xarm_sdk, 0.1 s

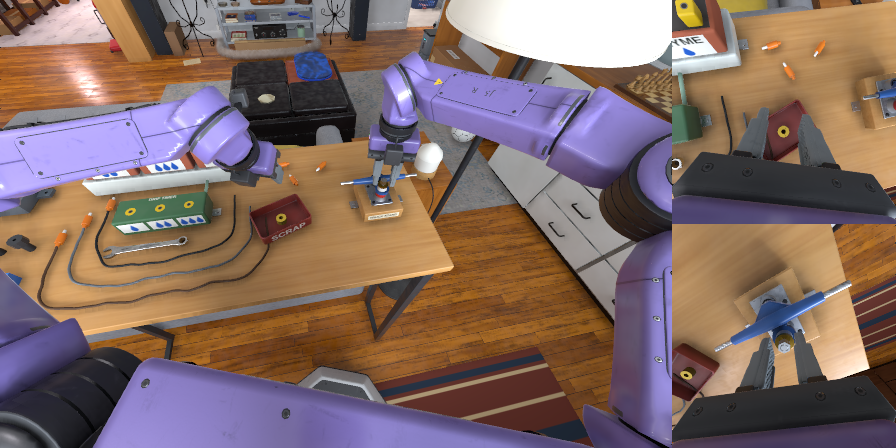R 577 -6 103, 0 0 -100, 6 -100 0, 28. L 499 242 144, 50 0 -86, -1 -100 0, 40. Base. Head 10 54. Camera 142 43 515, 57 8 -82, 17 -99 2
right.set_servo_cartesian([576.6, -5.5, 103.2, -179.9, 0.2, 3.3])
right.set_gripper_position(255)
left.set_servo_cartesian([499.3, 242.0, 144.2, 179.9, -30.2, -0.3])
left.set_gripper_position(357)
base.move(0.0, 0.0, 0.0)
head.move(9.5, 53.9)

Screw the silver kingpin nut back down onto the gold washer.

right.set_servo_cartesian([576.4, -6.3, 103.9, -179.8, 0.2, 37.9])
left.set_servo_cartesian([499.0, 242.0, 144.0, 179.9, -30.2, -0.4])
